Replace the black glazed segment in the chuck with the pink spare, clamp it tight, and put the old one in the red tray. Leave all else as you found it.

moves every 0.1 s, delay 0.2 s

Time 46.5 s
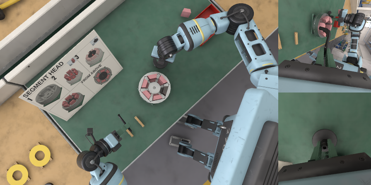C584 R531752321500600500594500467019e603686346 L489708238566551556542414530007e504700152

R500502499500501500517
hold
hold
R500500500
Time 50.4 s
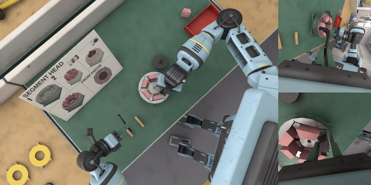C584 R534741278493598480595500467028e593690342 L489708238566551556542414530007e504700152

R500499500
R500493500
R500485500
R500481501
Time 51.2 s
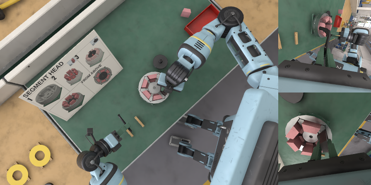C584 R534732278493598480595500467019e593687343 L489708238566551556542414530007e504700152

R500483500
R500492500
hold
hold
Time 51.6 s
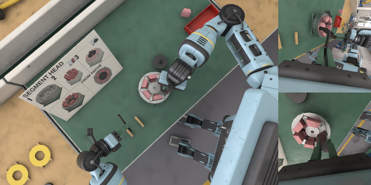C584 R534723278493598480595500467019e591683343 L489708238566551556542414530007e504700152

R504501506501505499500
R509502513501512498500
R517503525502521496500
R523505536503529495500
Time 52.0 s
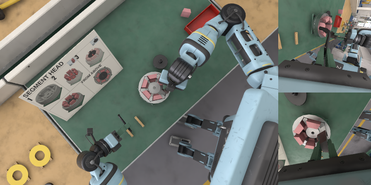C584 R535723280493598481593500463019e592683344 L489709238566551556542414530007e504700152

R527506542503535495500
R529506544503537495500
R530506544503538496500
R530506544504538496500
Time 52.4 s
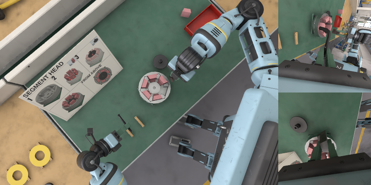C584 R545725296493599488567496426019e607680348 L489708238566551556542414530007e504700152

R530506544504538497500
R529505545504538498500
R529505545504538499500
R530506545504538500500
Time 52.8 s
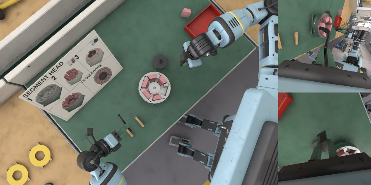C584 R558728315494600498516499401019e629672349 L489708238566551556542414530007e504700152

R530506544504538501500e538481488
R530506545504538502500
R529505545504538503500
R530505545504538503500
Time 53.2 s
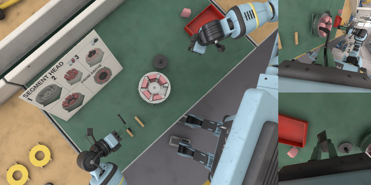C584 R573731336494600508453504412019e650661343 L489708238565551556542414530007e504700152

R530505544504538504500
R529506544504537505500e522491487
R528507541504534506500
R523508535504529505500
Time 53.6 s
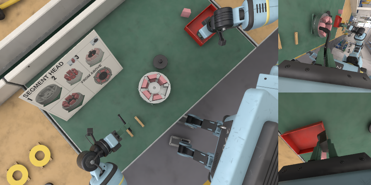C584 R584733353495599515416505446019e658656339 L489709238566551556542414530007e504700152

R514510521503518503500
R505511507501507501500
R500507500
R500502499
